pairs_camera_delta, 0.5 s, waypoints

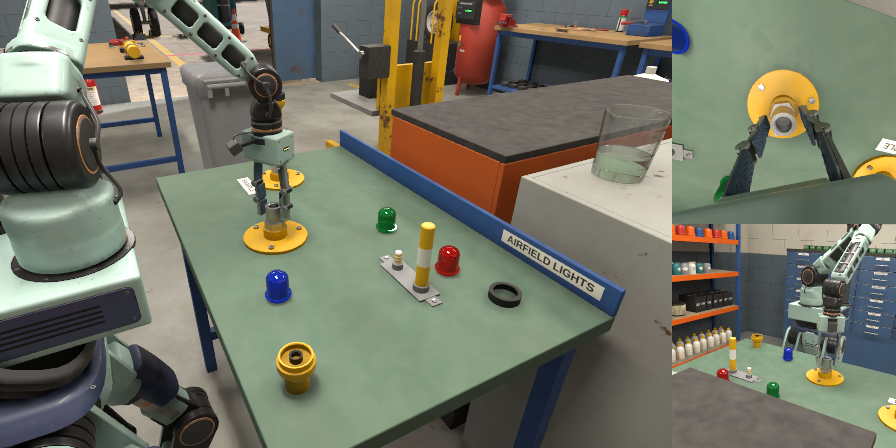R -142 -35 998, 0 87 50, -84 -27 46, 54. Base. Camera 1335, 0 -87 -49

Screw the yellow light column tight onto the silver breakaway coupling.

position x=+16 y=-36 z=-32 rotation rx=+0.2 ry=-25.7 rz=-14.5 grip=+3 | base forward=+0 left=+0 turn_left=+0.0
